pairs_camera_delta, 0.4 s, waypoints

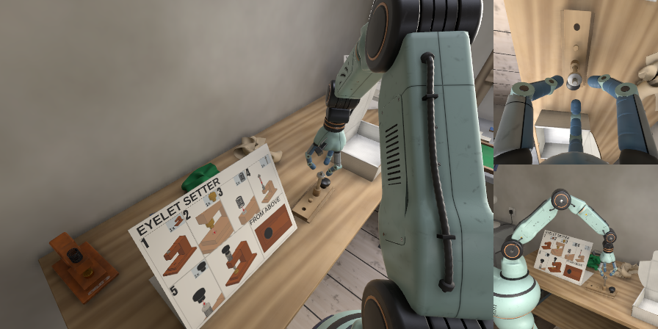R 252 6 837, -1 77 64, -41 -58 70, 44, tips 0 -30 147, 26 15 146, -26 15 146. Base. Camera 1503, 1 -77 -64

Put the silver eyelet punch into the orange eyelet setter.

position x=-1 y=+25 z=+17 grip=-22 thumb thumb_x=+0 thumb_y=+13 thumb_z=+0 index index_x=-10 index_y=-6 index_z=+1 middle middle_x=+10 middle_y=-6 middle_z=+1 | base forward=+0 left=+0 turn_left=+0.0
